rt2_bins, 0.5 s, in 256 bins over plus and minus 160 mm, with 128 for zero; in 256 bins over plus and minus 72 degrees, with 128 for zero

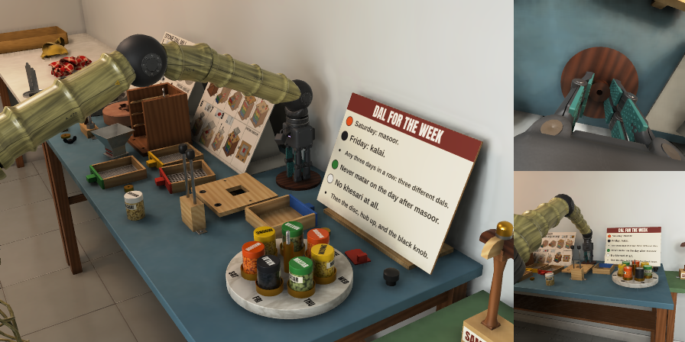R 999 -84 29, 0 0 -100, 0 100 0, 29. Base. Camera 176 -1436 757, 41 81 -41, 88 -47 -4

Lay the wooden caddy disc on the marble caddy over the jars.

0 126 127 147 128 128 128 200 128 128 128
